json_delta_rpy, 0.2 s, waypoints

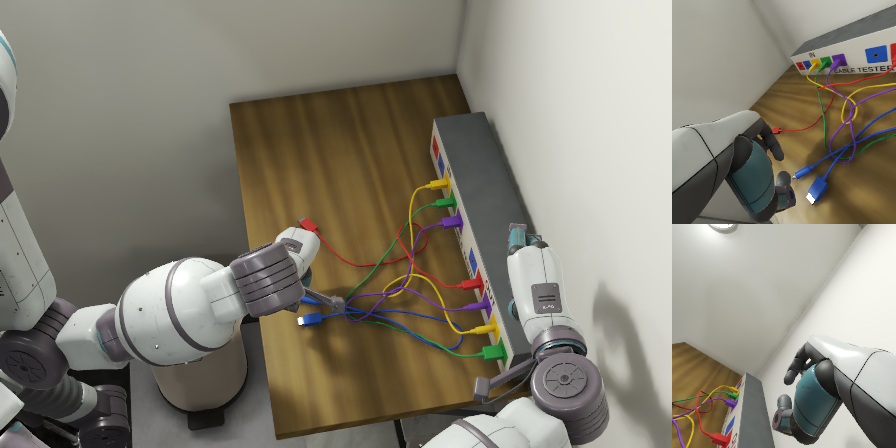R 776 -63 224, 16 67 -73, 9 72 68, 8, tips 24 38 133, 26 79 135, 9 55 93. L 475 73 49, -6 7 -100, -36 -93 -5, 9, tips 24 -37 133, 26 -79 135, 9 -54 93. Base. Camera 418 -640 1205, 10 58 -81, 98 -18 -1

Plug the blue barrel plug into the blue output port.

{"right": {"position": {"x": 0.2, "y": 0.2, "z": 0.1}, "thumb": {"thumb_x": 0.1, "thumb_y": -0.4, "thumb_z": -0.5}, "index": {"index_x": -0.1, "index_y": 0.7, "index_z": 0.0}, "middle": {"middle_x": 0.0, "middle_y": 0.1, "middle_z": 0.0}}, "left": {"position": {"x": 7.1, "y": -1.1, "z": -10.0}, "rotation": {"roll": 0.0, "pitch": 0.0, "yaw": -8.0}, "thumb": {"thumb_x": -0.4, "thumb_y": 0.4, "thumb_z": -0.3}, "index": {"index_x": 0.0, "index_y": -0.2, "index_z": 0.1}, "middle": {"middle_x": 0.2, "middle_y": 0.0, "middle_z": -0.1}}}
